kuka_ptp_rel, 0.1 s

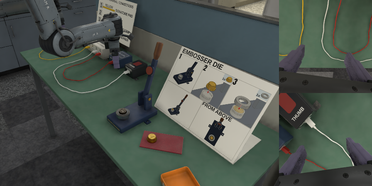R joints 5 2 -19 88 -51 -85 -81, 412 -77 131, 9 3 -100, -47 -88 -7, 94. L joints -28 -1 2 127 42 -96 134, 260 294 195, 7 -7 -99, -3 -100 7, 94. Torso joints 652. Base. Camera -87 -1030 655, 46 69 -56, 83 -56 0

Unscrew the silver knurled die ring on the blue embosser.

R: PTP_REL {A1 -2.09, A2 1.91, A3 -0.88, A4 2.94, A5 4.87, A6 0.85, A7 6.11}
